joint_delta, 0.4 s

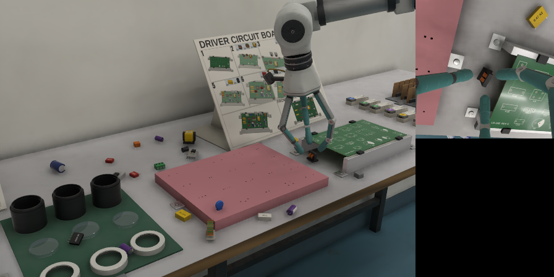R joints 71 90 -83 106 -103 88 -34, 345 -519 43, -15 -20 -97, -59 -77 24, 37, tips 0 -26 200, 21 12 199, -22 13 199. Torso joints 346. Base. Camera 81 426 457, 46 -80 -38, -87 -50 0

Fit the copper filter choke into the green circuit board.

R488494492494494481505501t500501500i500500500m499499500 B500500500
